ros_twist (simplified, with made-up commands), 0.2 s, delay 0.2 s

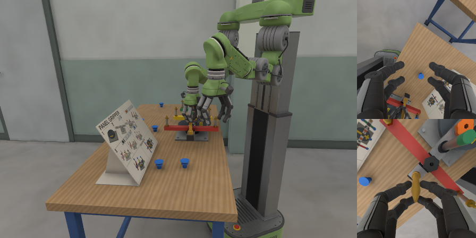R 439 86 176, 0 0 -100, -95 -33 0, 15, tips 18 -16 147, 18 14 146, -18 7 145, -18 -8 145. L 490 401 295, 0 -1 -100, 100 7 0, 51, tips 18 33 147, 18 -33 147, -18 -34 146, -18 34 147. Base. Camera 875 1092 572, -31 -89 -33, -94 34 -2

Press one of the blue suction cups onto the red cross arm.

right_twist: {linear: {x: 0.007, y: -0.019, z: 0.163}, angular: {x: 0.00, y: -0.01, z: -0.02}}
right_gripper: {position: 0.031}
right_thumb: {thumb_x: 0.000, thumb_y: 0.006, thumb_z: 0.000}
right_index: {index_x: 0.000, index_y: -0.002, index_z: 0.005}
right_middle: {middle_x: 0.000, middle_y: 0.024, middle_z: 0.005}
right_ring: {ring_x: 0.000, ring_y: -0.022, ring_z: 0.005}
left_twist: {linear: {x: 0.000, y: 0.000, z: 0.000}, angular: {x: 0.00, y: 0.00, z: 0.00}}
left_gripper: {position: 0.051}
left_thumb: {thumb_x: 0.000, thumb_y: 0.000, thumb_z: 0.000}
left_index: {index_x: 0.000, index_y: 0.000, index_z: 0.000}
left_middle: {middle_x: 0.000, middle_y: 0.000, middle_z: 0.000}
left_ring: {ring_x: 0.000, ring_y: 0.000, ring_z: 0.000}
cmd_vel: {linear: {x: 0.000, y: 0.000}, angular: {z: 0.00}}
